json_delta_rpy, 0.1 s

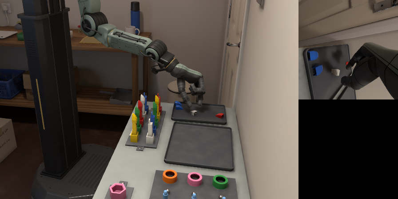R 648 -121 57, 38 -46 -80, 77 64 0, 13, tips 19 34 149, 20 79 150, 8 52 86, -13 49 79. Base. Camera 864 -1290 617, -30 85 -42, 94 34 1

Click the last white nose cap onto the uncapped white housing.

{"arm": {"position": {"x": 0.1, "y": 0.1, "z": 1.2}, "rotation": {"roll": 1.2, "pitch": 0.9, "yaw": -4.4}, "middle": {"middle_x": -1.0, "middle_y": 0.1, "middle_z": 1.6}}}
